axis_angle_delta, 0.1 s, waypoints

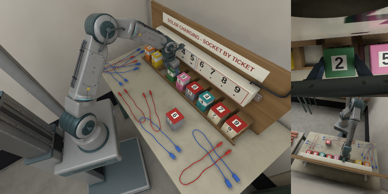R 597 288 97, 25 8 -97, 31 -95 0, 62. Base. Camera 314 -368 784, 7 60 -80, 96 -25 -10

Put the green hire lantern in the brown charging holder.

rotation: -0.13 -0.58 0.80 0.6; gripper: 7.4
base: 0.1 0.0 0.0
